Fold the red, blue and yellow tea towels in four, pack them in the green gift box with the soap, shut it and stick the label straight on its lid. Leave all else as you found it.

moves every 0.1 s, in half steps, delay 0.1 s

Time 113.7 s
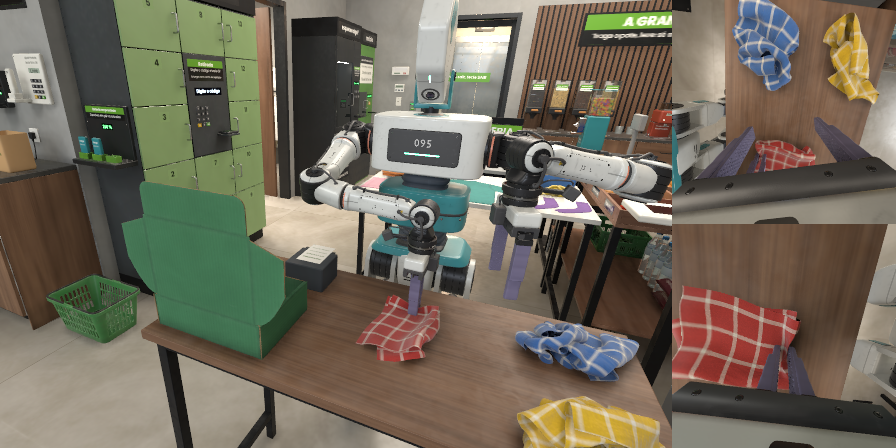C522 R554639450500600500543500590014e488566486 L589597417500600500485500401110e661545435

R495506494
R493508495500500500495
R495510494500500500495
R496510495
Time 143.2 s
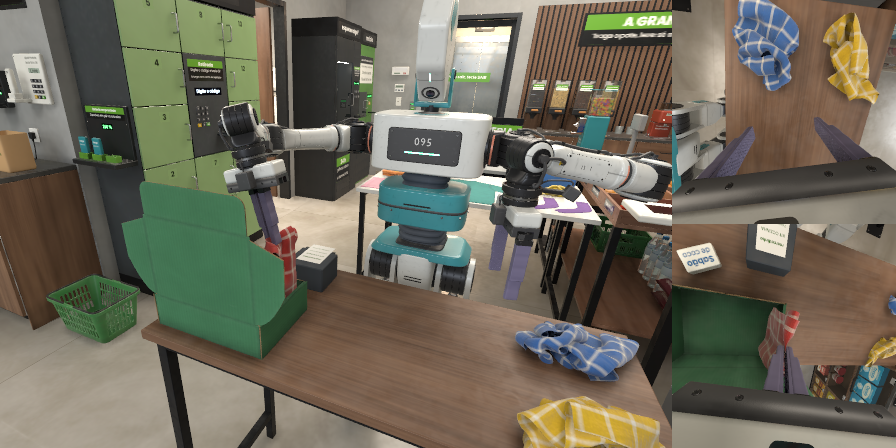C522 R468585433524597490589474462004e452540512 L589597417500600500485500401110e661544435

hold
R498512501
R496524501499500498500
R494528502498500497500
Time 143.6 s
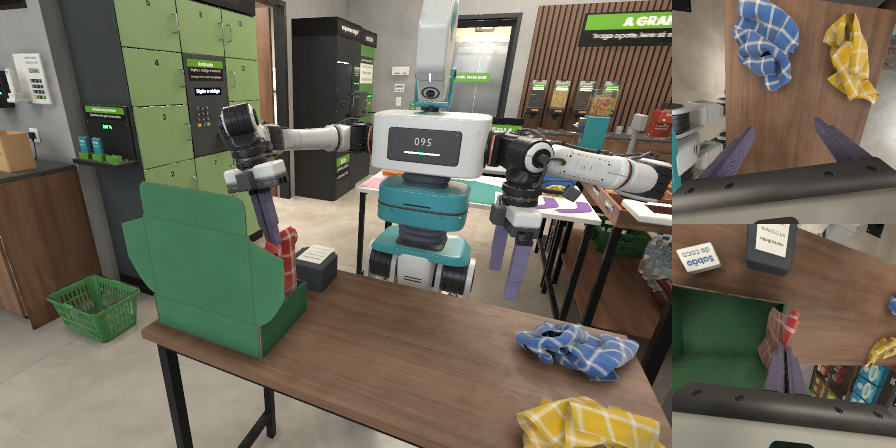C522 R468586433524597490589474462004e452541512 L589597417500600500485500401110e661544435

R492526503498500494500
R485520507498500494500
R476514508496502495500
R473512511495502494500
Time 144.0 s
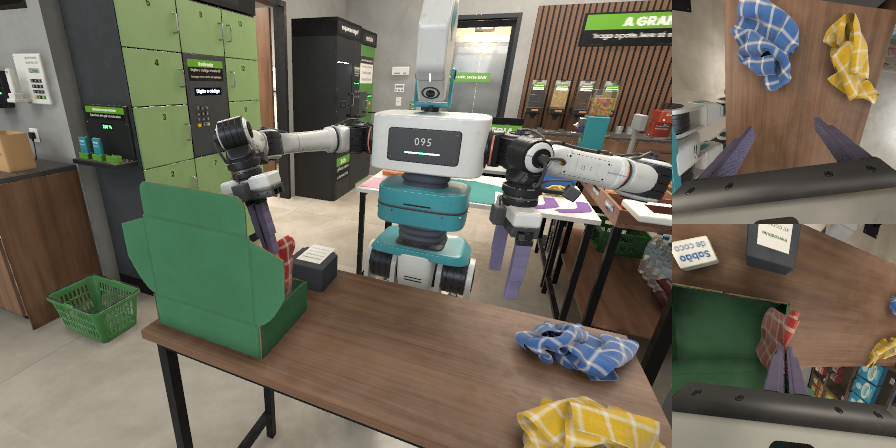C522 R465592434528595488587469462004e450545516 L589597417500600500485500401110e661544435

R471512512495500494500
R471512512495500494500
R473512511496500495500
R471514512496500495500
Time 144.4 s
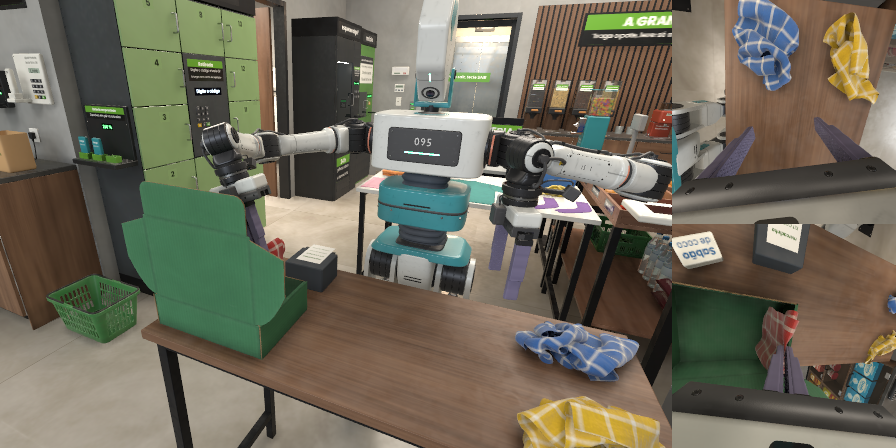C522 R459594436532593484586464463004e448547519 L589597417500600500485500401110e661544435

R470520513496502495500
R470520513495502497500
R471520512495502497500
R471520512496502495500
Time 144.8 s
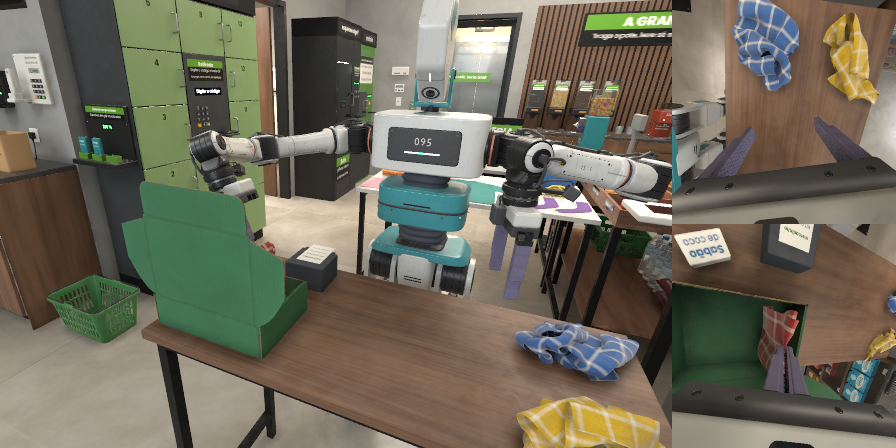C522 R452598439535591480584460464004e446550525 L589597417500600500485500401110e661544435

R471520512495502497500
R473522511
R476522511497500500500e494500515
R476522511497502500500e494504515
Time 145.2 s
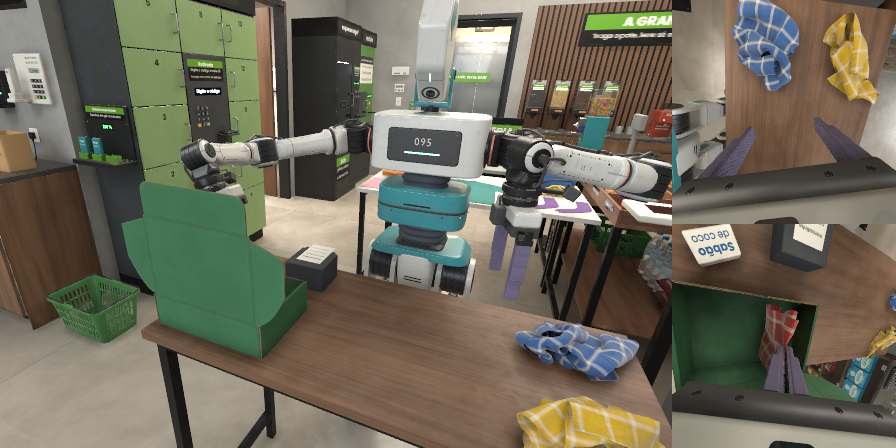C522 R447603442537590477583457464004e445552528 L589597417500600500485500401110e661544435

R476522508e497506512
R477524510497502502500e495506514
R477524510
R477522510
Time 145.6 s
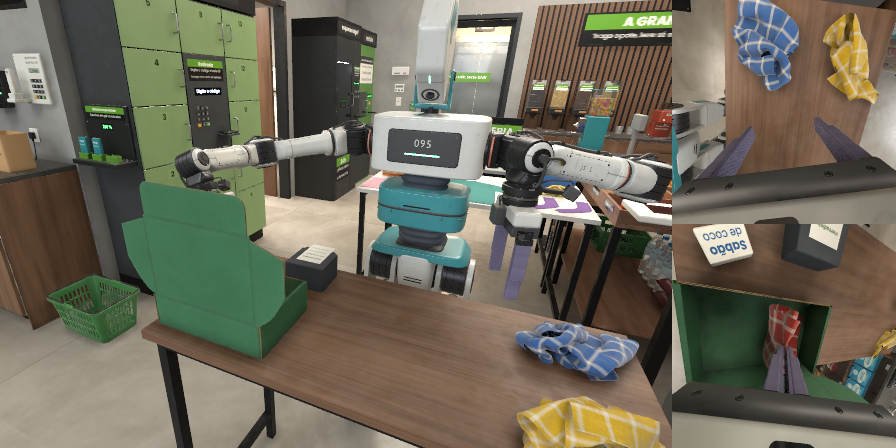C522 R441608444536590475583457464004e444553531 L589597417500600500485500401110e661545435

R476522508497500500500
R477524510496502501500
R477524510497502502500
R477522510497502502500
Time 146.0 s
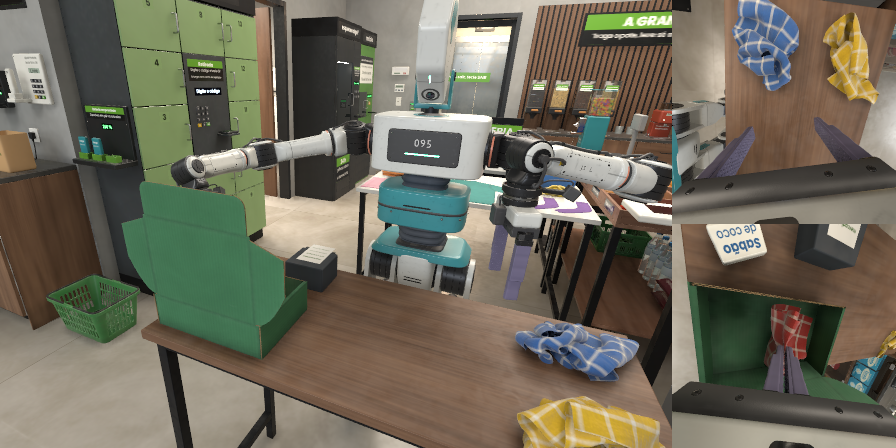C522 R436614447536589473583456464004e443555533 L589597417500600500485500401110e661545435

R477524510
R477524510501502504500
R479522509501500507500
R479522509502500509500
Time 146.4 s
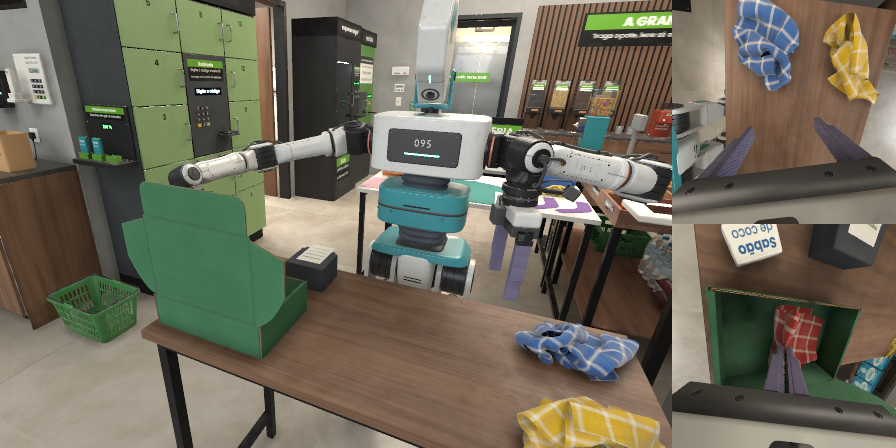C522 R431618448534590472583457464004e443557534 L589597417500600500485500401110e661545435

R479522509502502509500
R479522509502502509500
R479522509502500509500
R479522509502500509500
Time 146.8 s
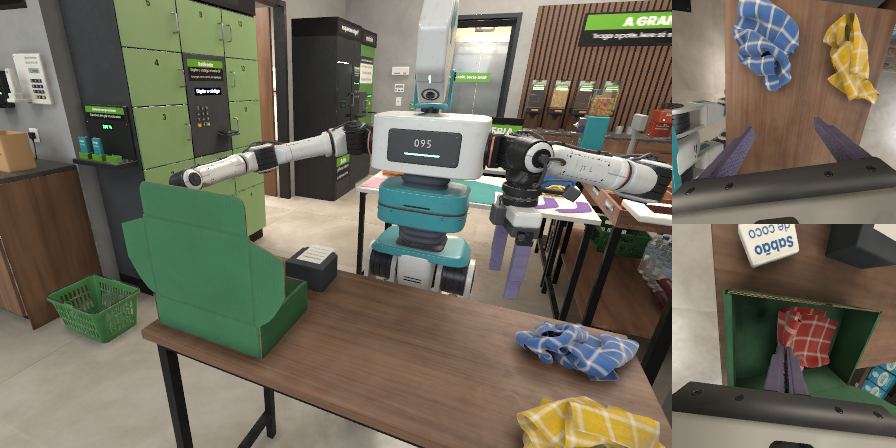C522 R426624451527592473586464463004e443558535 L589597417500600500485500401110e661545435

R479522509502502509500
R479522509502502509500
R482522509501500507500
R487514505501500504500
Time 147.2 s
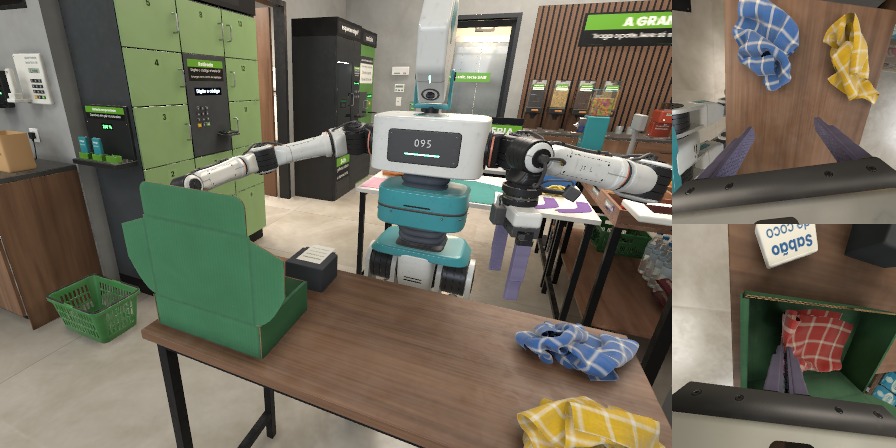C522 R422629452521594474588470462004e443559536 L589597417500600500485500401110e661545435

hold
hold
hold
hold
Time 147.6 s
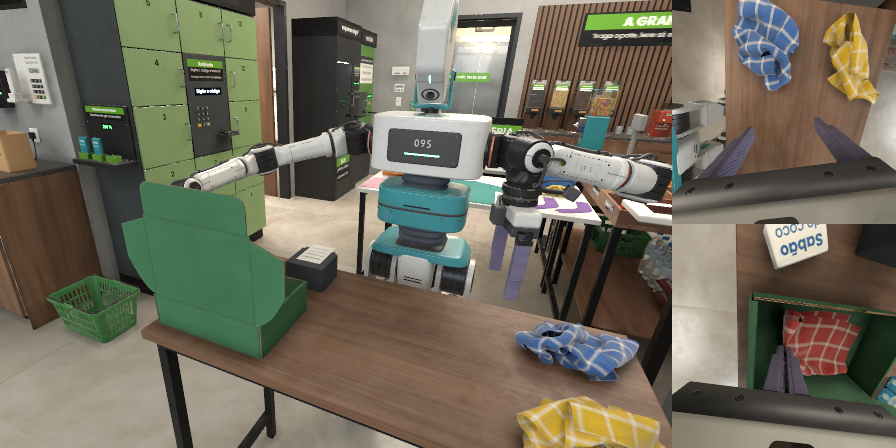C522 R421630453520594474588471462004e443559536 L589597417500600500485500401110e661545435

R497502500502500503500
R494506499503500508500
R494508499505500509500
R493508501503500508510
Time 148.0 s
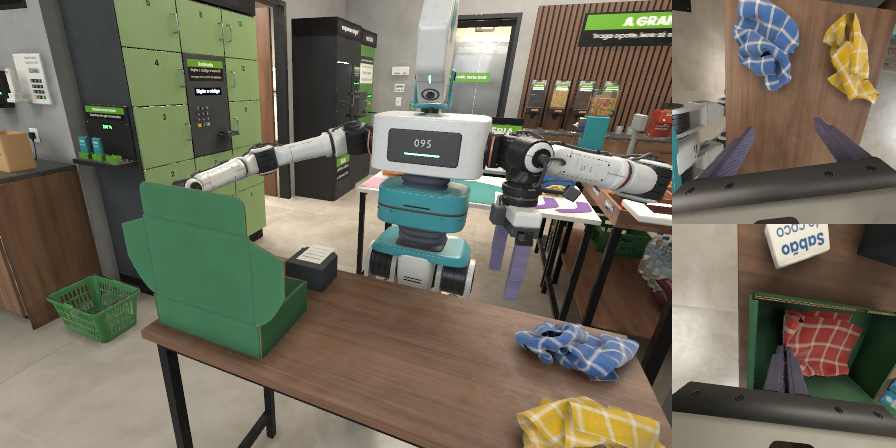C522 R420631453517596476589475462004e443559535 L589597417500600500485500401110e661545435

R496504501502500506506
R498502501501500504514
R498498501
R498498501501500502513
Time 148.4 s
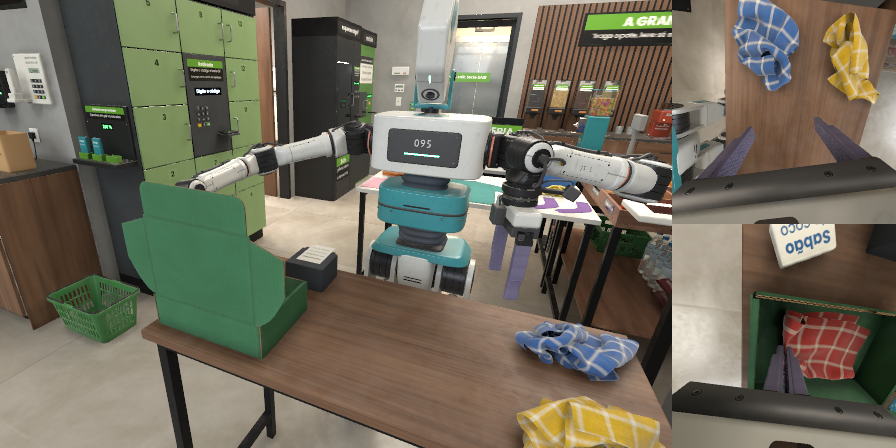C522 R419631453513596477590479461006e443559536 L589597417500600500485500401110e661545435

R497498500
R499498498501500502500
hold
R501498502501500502500
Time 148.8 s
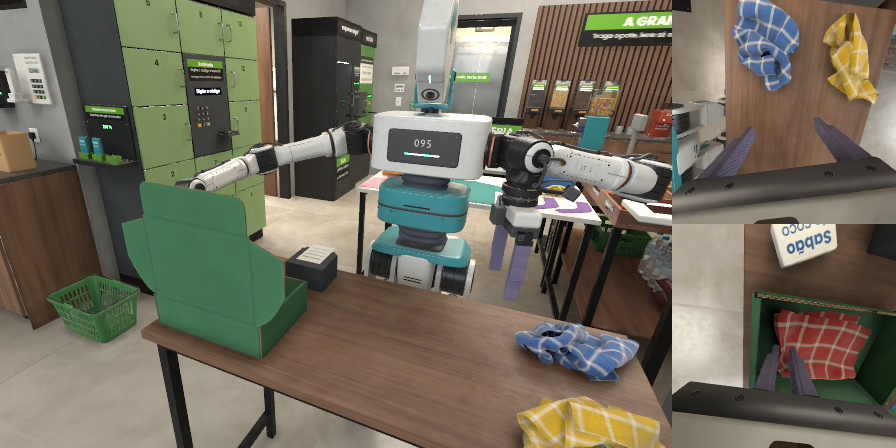C522 R419631453512597478590480461019e443559535 L589597417500600500485500401110e661545435

hold
R498496501
R497488502501500502500
R497480502502500503500
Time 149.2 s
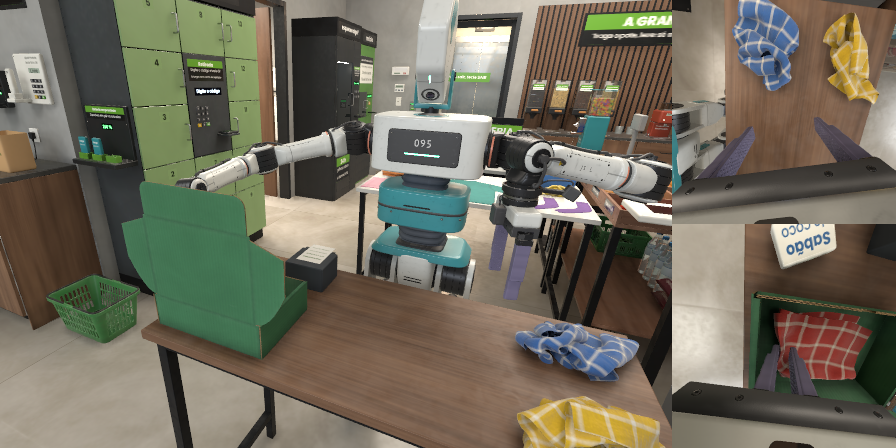C522 R419630453511597478590481461019e443558535 L589597417500600500485500401110e661545435

R498476504504500505500
R497474502504500505500
R495476504502500503500
R498474504502500503505
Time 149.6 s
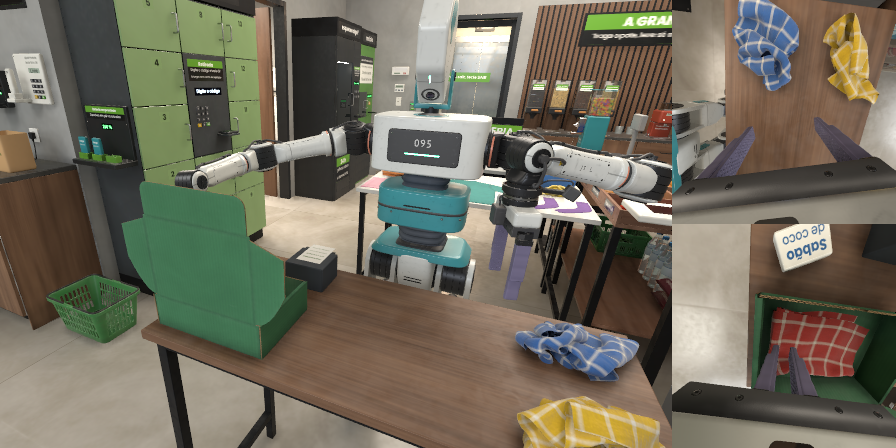C522 R418625454508598481591485460019e443556536 L589597417500600500485500401110e661545435

R504466505505500503500e497478500
R508460504505500503508
R510456503504498502500
R511456504504498502503
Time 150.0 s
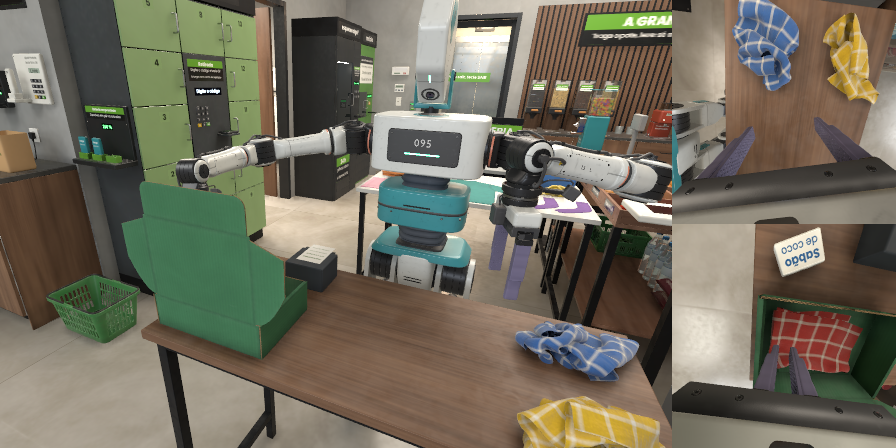C522 R419617455505598484591488460027e442551536 L589597417500600500485500401110e661545435

R511454504505500503500
R515454503505500503512
R534458501505500503500
R552462502507500502513
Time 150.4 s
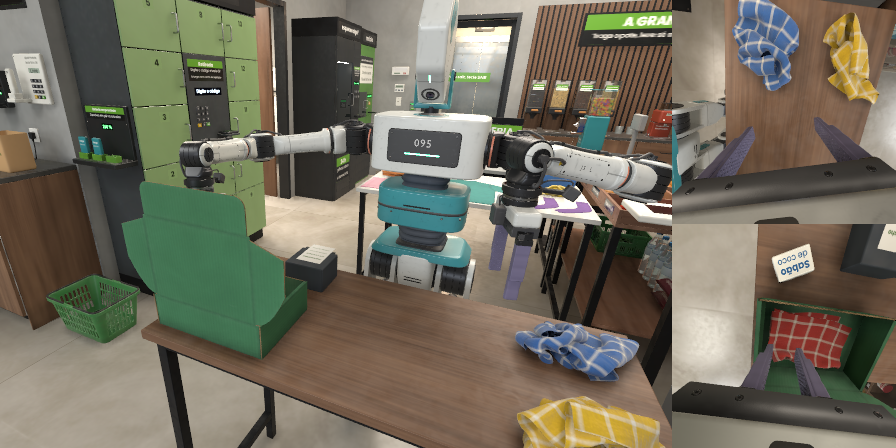C522 R422607456503599487591492460042e442548536 L589597417500600500485500401110e661545435

R560460502507500502500
R562460502507500502512
R562462502507500502500
R563462499507500502513e503480485
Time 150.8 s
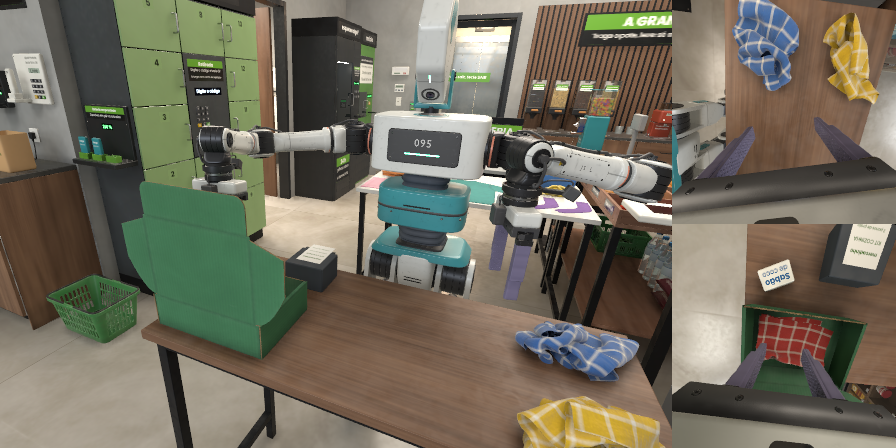C522 R435598456500600492591496460067e442545535 L589597417500600500485500401110e661545435

R563460499507498502500
R557464501507498502500
R535480503
R513494500502500499500
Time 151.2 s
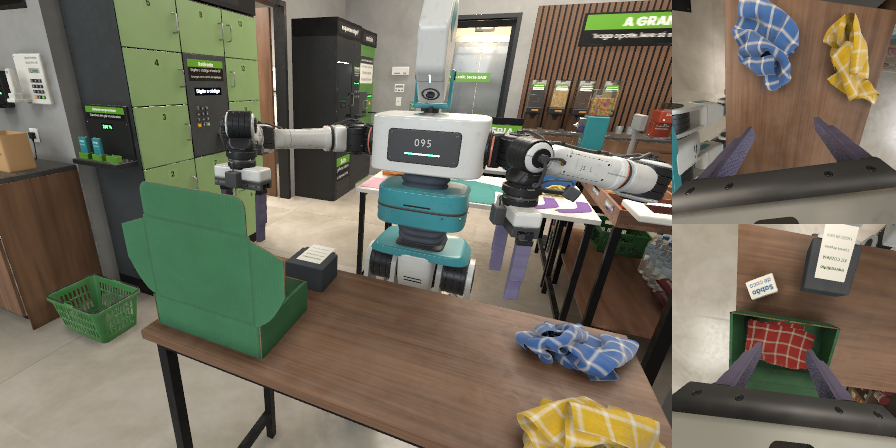C522 R447591456498600496592500460080e443542531 L589597417500600500485500401110e661545435

R500500500
hold
R504500499500498500500 L504500499500496500500
R528500501499490498500 L520502500500486500500
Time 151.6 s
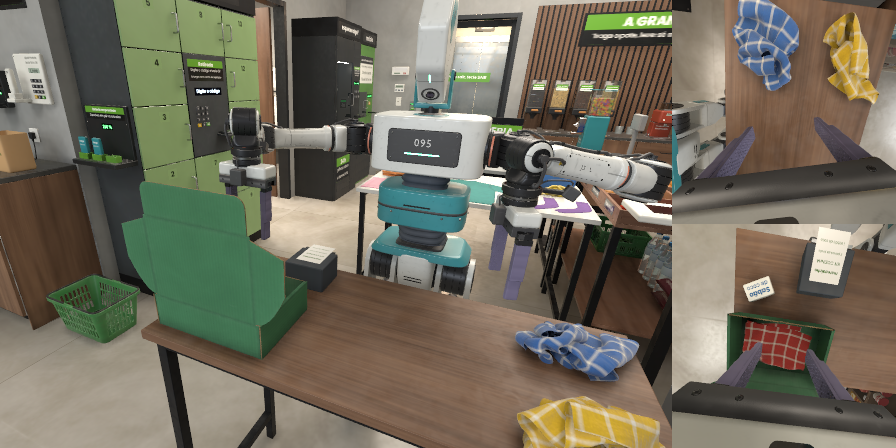C522 R449590456498600497592500460080e443542531 L589597417500600500485500401110e661545435

R554498501498480497500 L536504497500474500497
R567498501498476497500 L546506497500468500500
R568498500498474497500 L546506497500466500500
R567498498496474495500 L545506495500468500500
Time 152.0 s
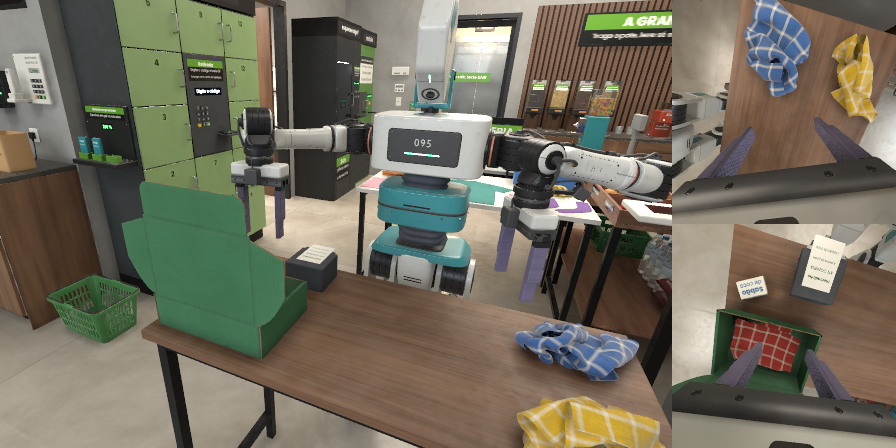C522 R459589456500600495596498472080e443543530 L596598416500600500502500400110e667545438

R567500498498476494500 L545506495500468500500
R567500501499476496500 L546506497500468500500
R567498501498474497500e503498485 L546506497500468500497
R568498500496474495500e506494485 L544506498500468500500
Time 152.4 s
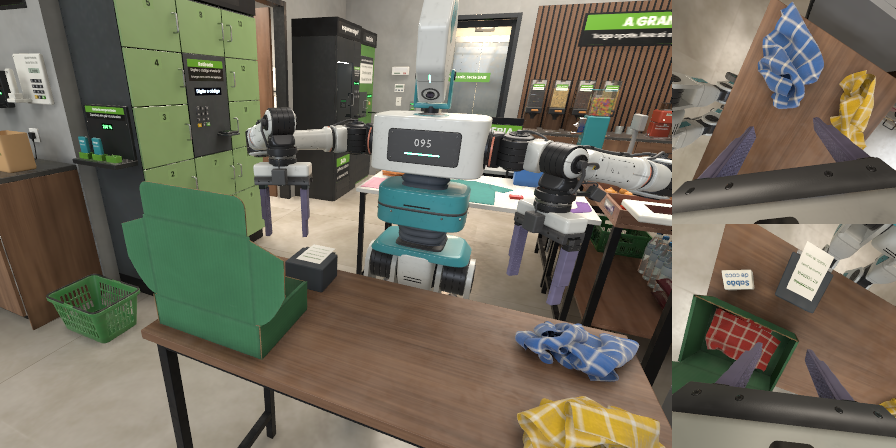C522 R473589456504600494599495491080e444544527 L606600416499600500527500404107e675545444

R567498501496476495500 L544506498502468499500
R567498501498476494500 L545506495502468499500
R567498501499474496500 L545506495499466498500
R567498501498474497500 L546506497499466498500
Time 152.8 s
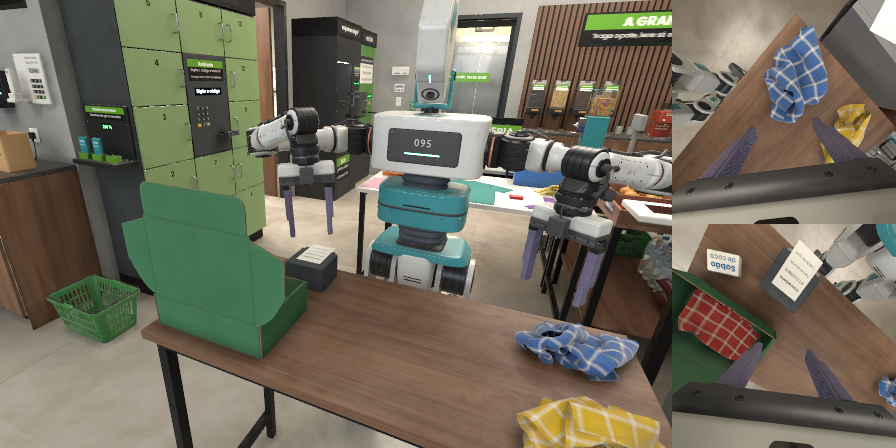C522 R489589456509599492599492511080e446543523 L616601415500600500550500413104e682545450

R567498501496476495500 L546506497500468500497
R567498501496476495500 L546506497500468500500
R567498501498476497500 L543506497500468500496
R567498501498474497500 L543506497500468500500
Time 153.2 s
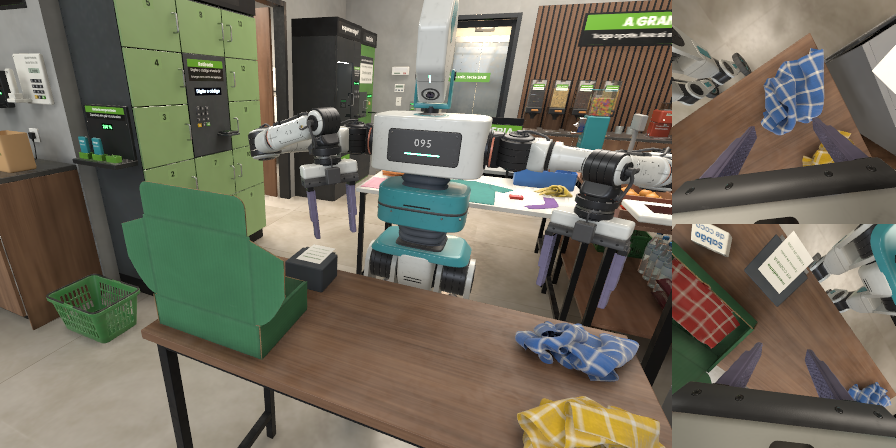C522 R505588457513599492594490532080e450544515 L628602414500600500573500431103e689544458

R561498500499476496500 L543506497500470500500
R536500500499486496500 L526502497500482500500
R510500500499496498500 L507500499
R500500500
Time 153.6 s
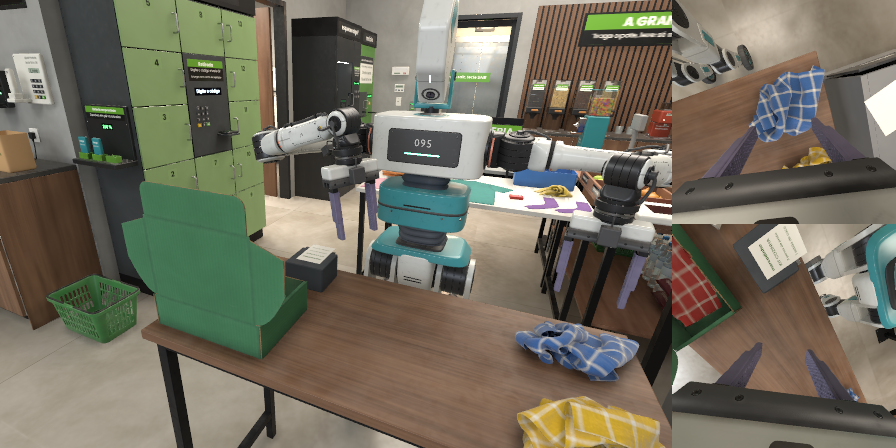C522 R516588457516598493589489545080e453545511 L635603414500600500584500445100e692544462

hold
L498504501500500500484
L490514503500496500500
L482526506500490500469
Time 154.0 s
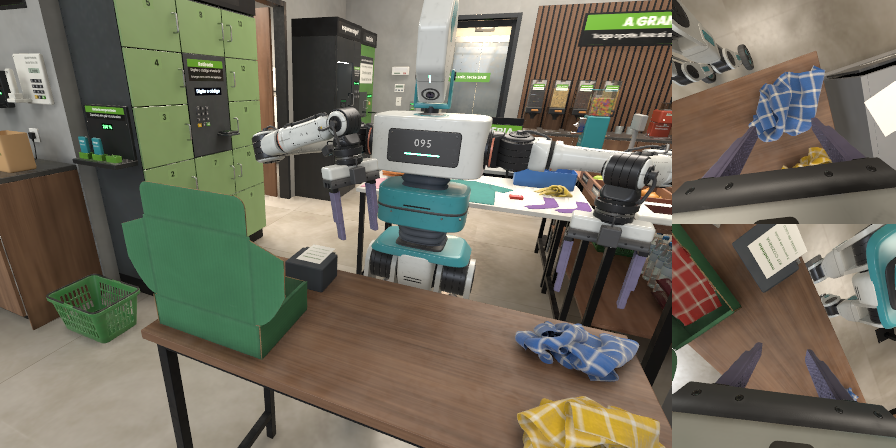C522 R516588457516598493589489545080e453545511 L634604414500600500584500446100e692544462

L479532506502488499500
L479532506500490500460
L478532507500490500470
L479532509500490500476
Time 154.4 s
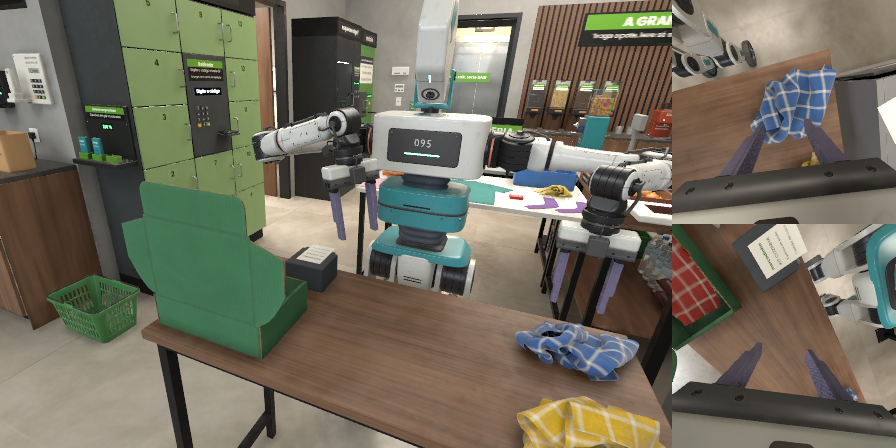C522 R516588457516598493589489545080e453545511 L630610415500600500588500452062e690545460

L479532509500490500500
L481532505500490500500
L488534504500494500500
L496536501
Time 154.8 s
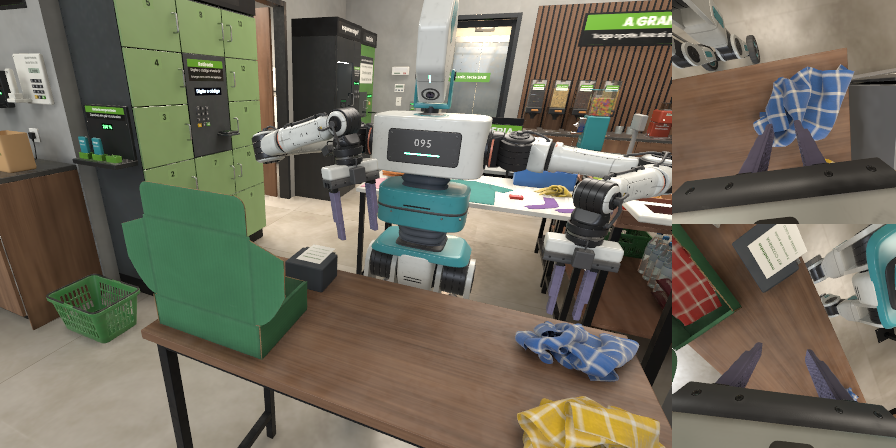C522 R516588457516598493589489545080e453545511 L626617417501600500591500459038e688547457

L500532500
L500530500
L500528500
L500530500
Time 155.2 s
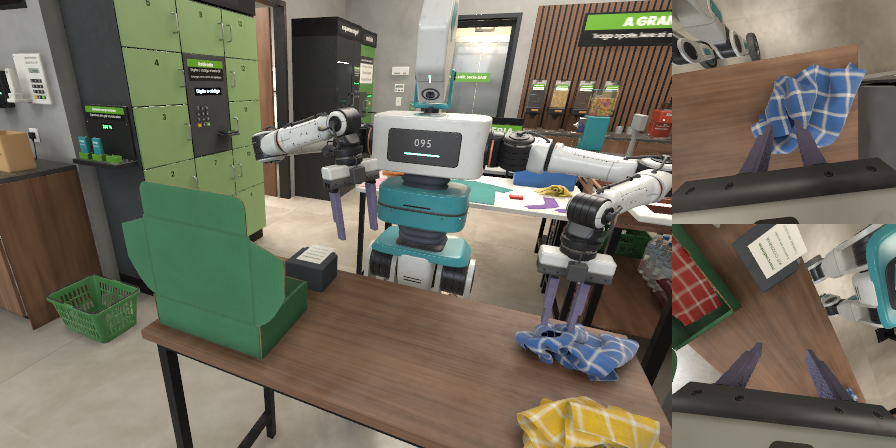C522 R516588457516598493589489545080e453545511 L625625417501600500591500460038e688549456

L500530500
L500526500
L500514500
hold
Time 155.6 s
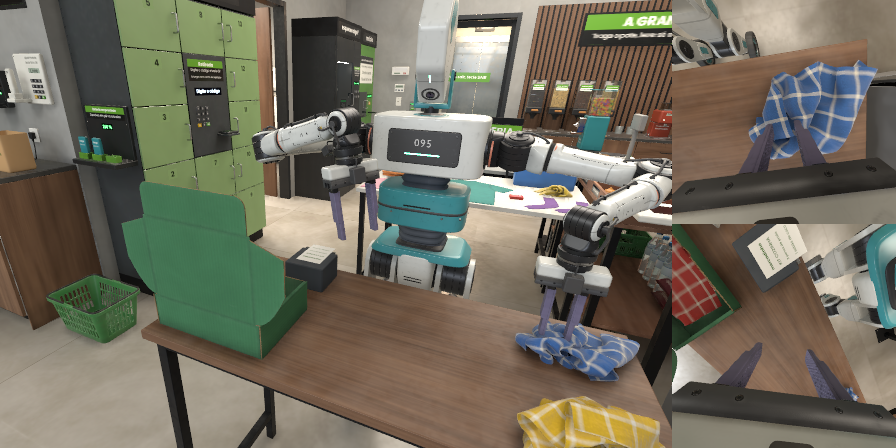C522 R516588457516598493589489545080e453545511 L625631417501600500591500460038e687550456

hold
hold
hold
L502500499500498500493
L502500499500498500490
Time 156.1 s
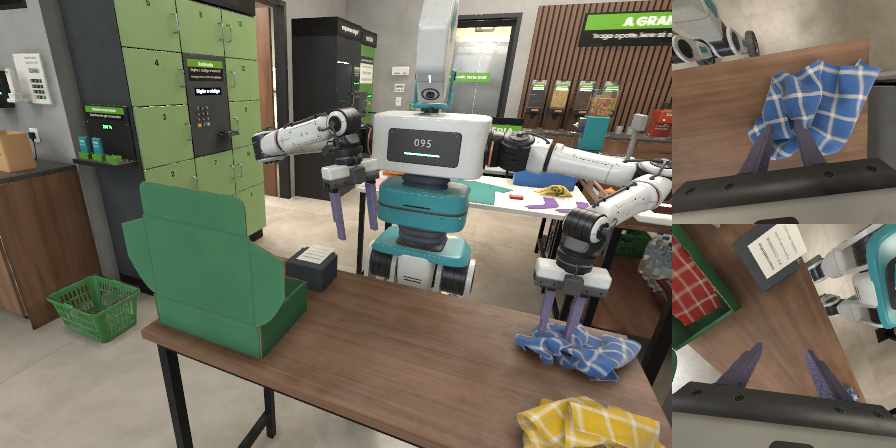C522 R516588457516598493589489545080e453545511 L625631417501600500591500460038e687550456

L502500499500500500490
L503500500500500500490
L503500500500500500490
L502500499500500500490
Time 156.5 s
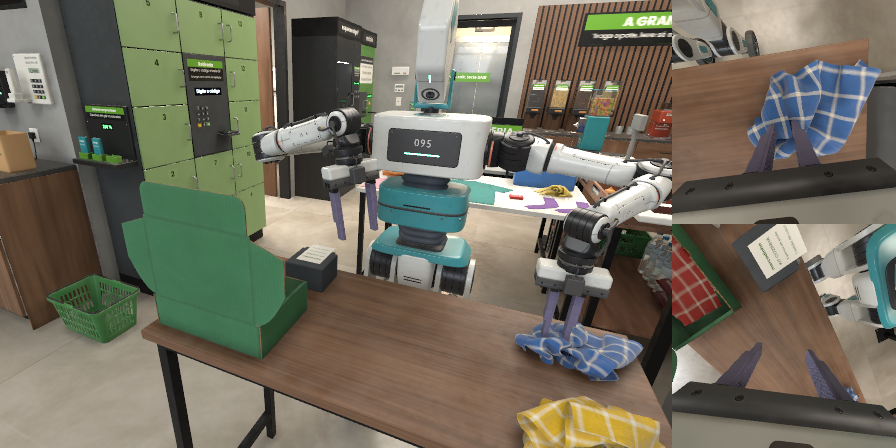C522 R516588457516598493589489545080e453545511 L626631417501600500592500460028e687550456

L502500499500500500494
L502500499500500500491
L502500499
L502500499500500500495
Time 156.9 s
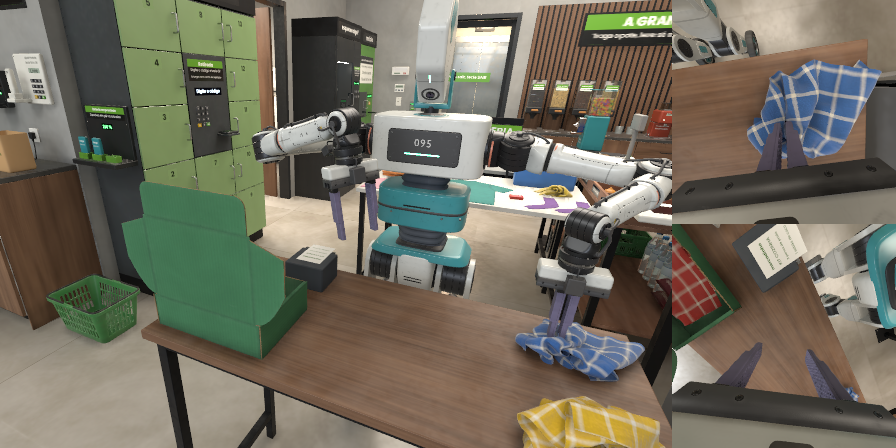C522 R516588457516598493589489545080e453545511 L626631416500600500592500460008e688550457

L502500499
L502500499
L502498499
hold
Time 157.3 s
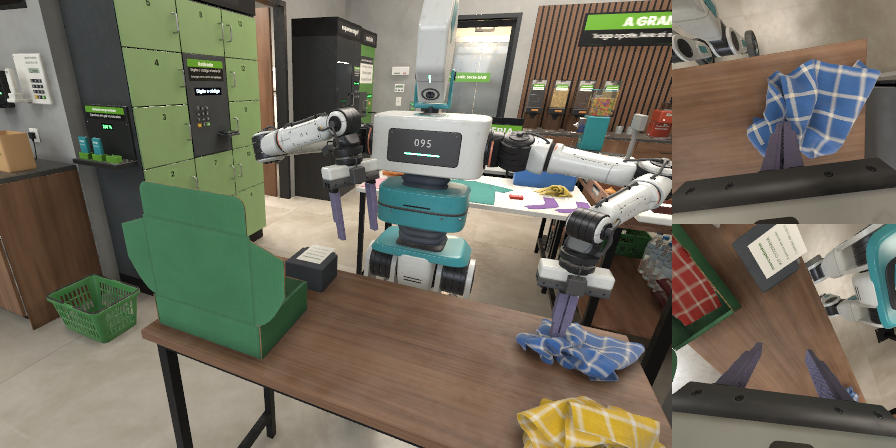C522 R516588457516598493589489545080e453545511 L626631416500600500592500460002e688550457

hold
hold
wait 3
L501482502
L503462500
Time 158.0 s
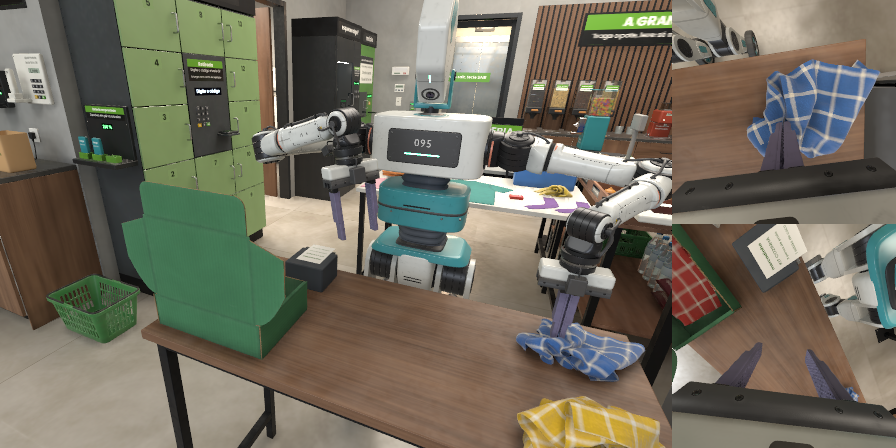C522 R516588457516598493589489545080e453545511 L626631416501600500592500460002e688550457

L502456499500500503500
L502458499
L502458499
L502458499
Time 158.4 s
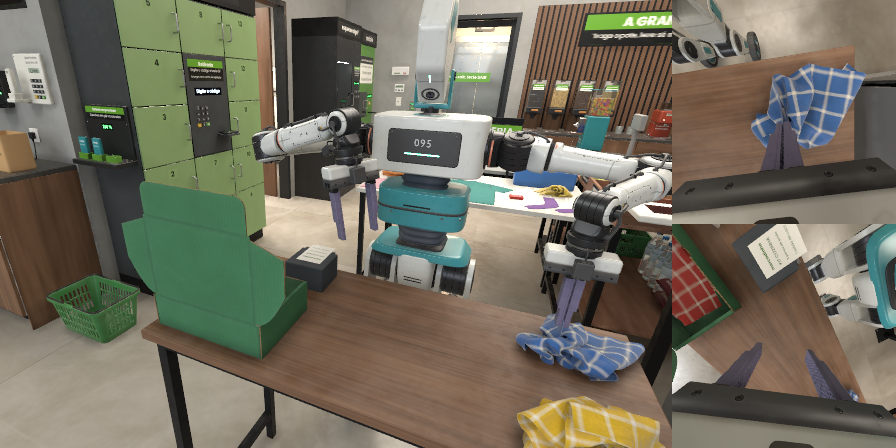C522 R516588457516598493589489545080e453545511 L627621416499600500592501460002e689548458

L503458500
L503458500
R498502501495496497500 L494446499496500501500
R496506501492492493500 L487436500492500503500
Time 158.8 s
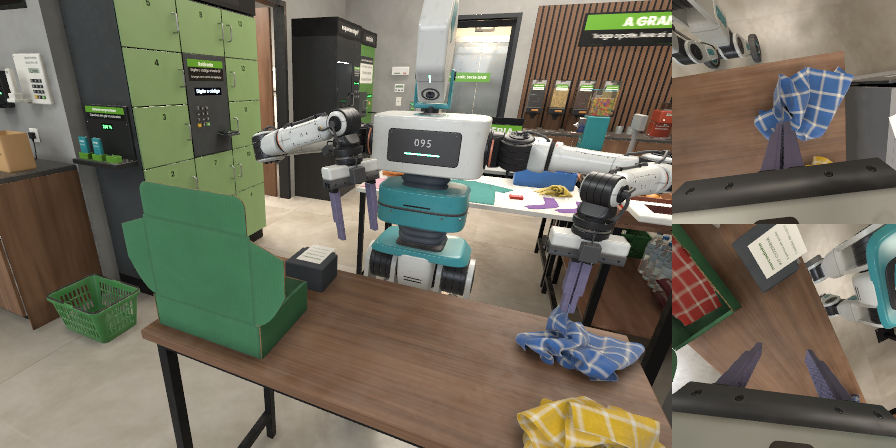C522 R516588457516598493588489545080e453545511 L627611416499600499592501460002e690546459

R494506502491492492500 L483430501491500505500
R496506501490492490500 L484428500490500503500
R497506500488492491500 L484430500490500503500
R496506501489492493497e494508515 L484430500489500506500e498484497
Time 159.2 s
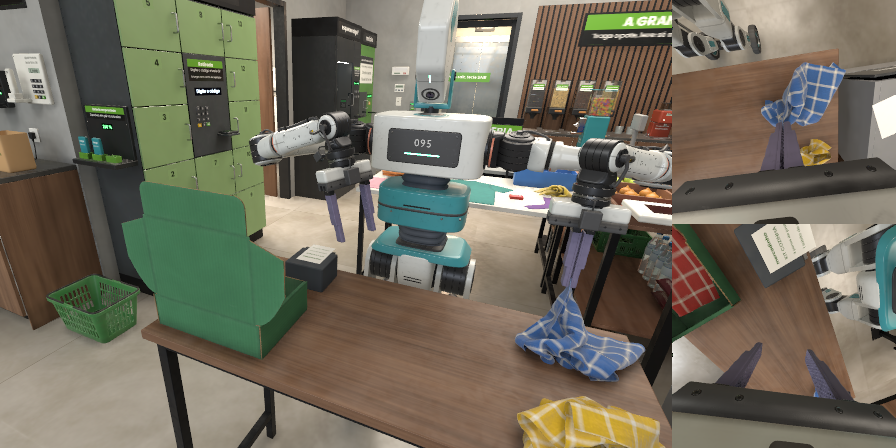C522 R515590457524596487584487552080e450548516 L624595416496600491592500460002e690544459

R496504501491492492500 L483430501491500505500e496482495
R496504501490492490500 L484430500491500505500
R496506501490490490500 L483430501491500505500
R496506501491490492500 L483430501491500505500
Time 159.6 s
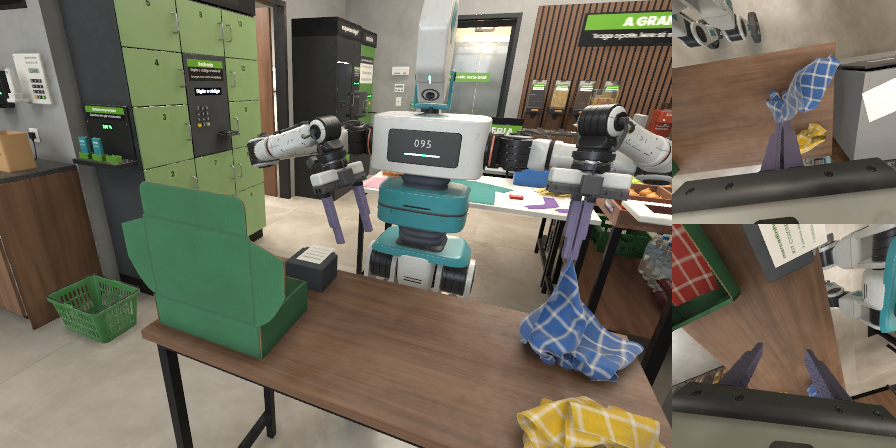C522 R514591457530593481580486558077e447551523 L620580416493598484592500460002e689541458

R496504501489492493500 L484430500491500505500
R496506501489492493500 L482430499489500506500
R496506501491492492500 L471434502488498507500
R498504501491492492500 L458442505489498509500
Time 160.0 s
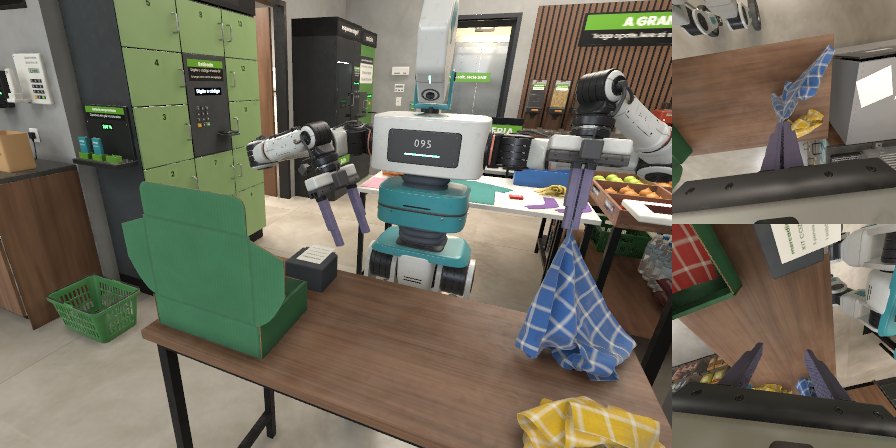C522 R513592457538589476574486565077e444554531 L615562416488596474592501461002e684537453

R497504502492494493500 L454444506490500510500
R496504501492494493500 L454444506489500511500
R497504500491492492500 L454442506489498511500
R497504502491492492500 L454444506489498511500e471466482
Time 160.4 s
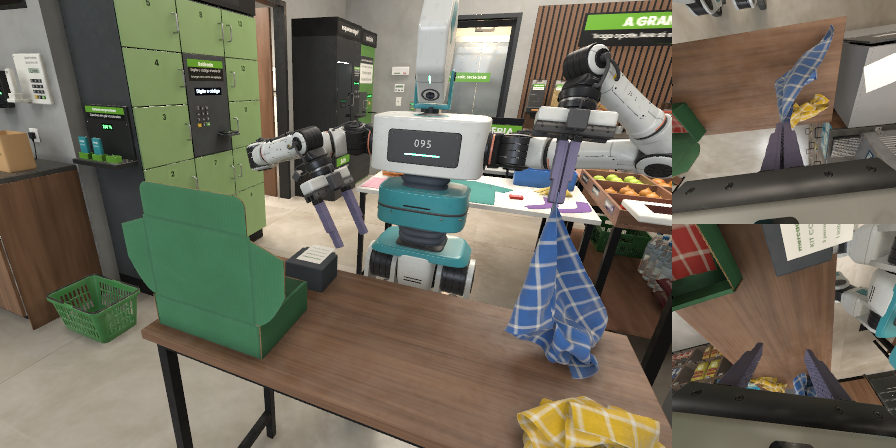C522 R512593458545585473570486570077e443556537 L605550418481592466592505461002e678532447

R497504502492494493500 L454444506487500510500e476460488
R497504502492494493497 L454442506487500510500e475458491
R496504501492492493500 L454442506489500511500e475458494
R494504499491492492500 L454442506489500511500e478458497
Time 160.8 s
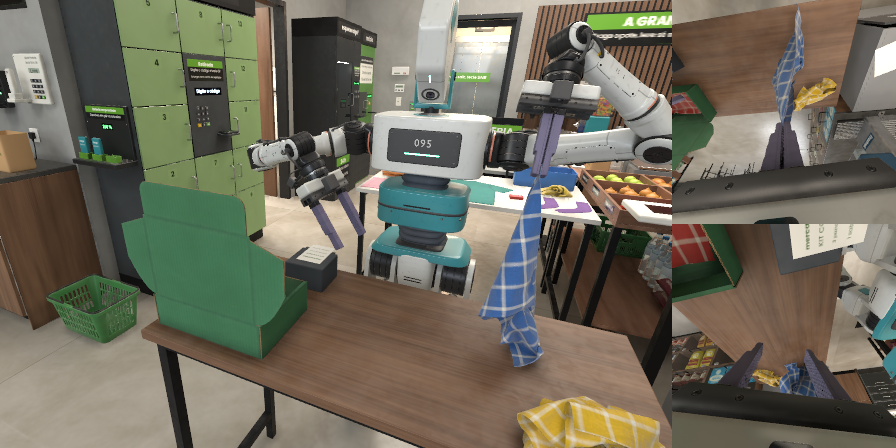C522 R511594458551581470565487575074e442558542 L594537419474587458592509461002e672523445

R498504501491492492500 L454442506489498511500e473460495
R497504502491494495500 L454442506489498511500e469464493
R496502501491494495500 L454442506489500511500e470462498
R497504502492492493500 L455444507489500511500e478458507
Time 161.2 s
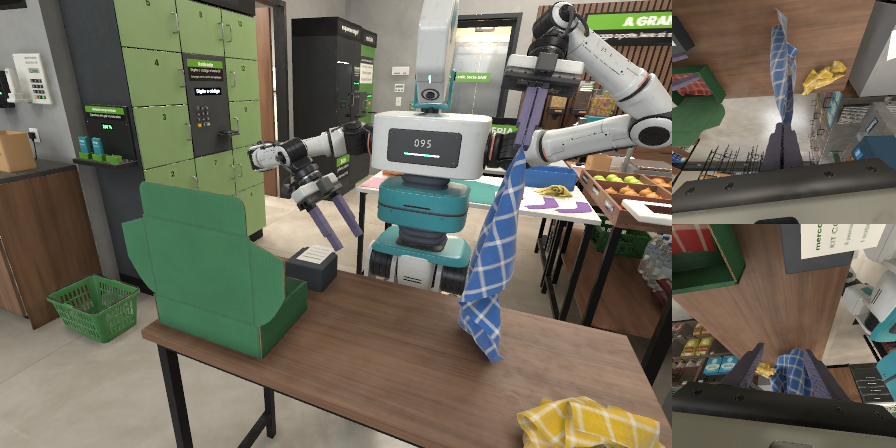C522 R511594458557576468560489579074e441559547 L584524420468581450591513461002e666514444

R497504502491492492500 L455456510492498509500e477460506
R497504502491492492500 L453468511495498509500
R495504504491492492500 L450474511496500508500
R497504502490492490500 L453474511496500508500
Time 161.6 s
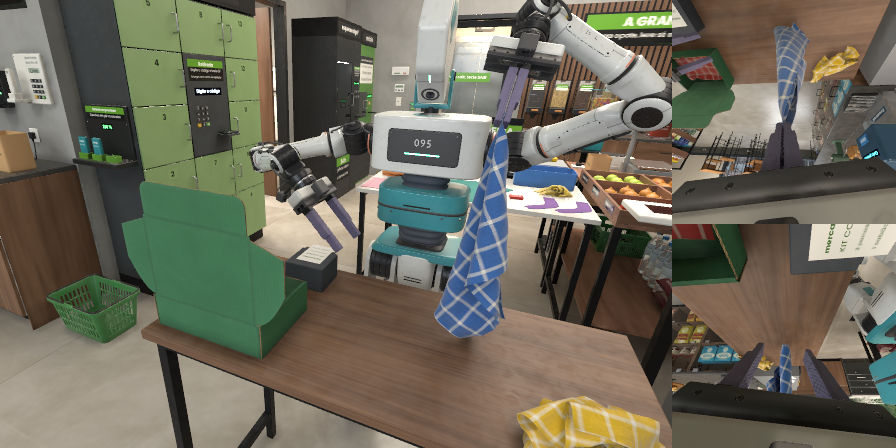C522 R510595459562571467555491583074e441560550 L575516422464576446591516461002e661508444

R497504502490492490500 L453472514496500508500
R494504502491492492497 L453472514496500508500
R494504502489490493500 L453474511496498508500
R497504502489490493500 L453474511496498508500
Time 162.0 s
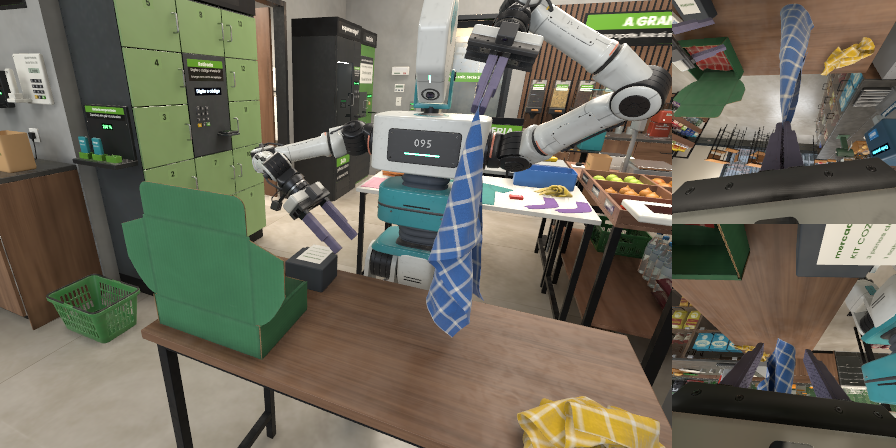C522 R509596459569564466549494587074e442562554 L564510425460573444590520461002e653503443

R497504502491492492500 L451474513496500508500
R495504504491492492500 L451474513496500508500
R495504504491492492500 L451474513496500508500e467476510
R495504504491492492500e501502507 L456476512496500508500
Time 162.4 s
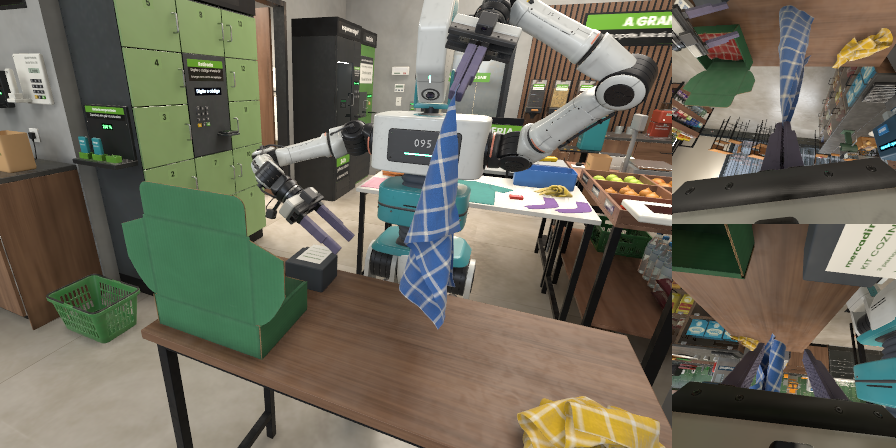C522 R508597460576556466541498591071e442565557 L552504428456568442589525462002e642496444

R497502502493496495500 L475484507
hold
hold
L500500500
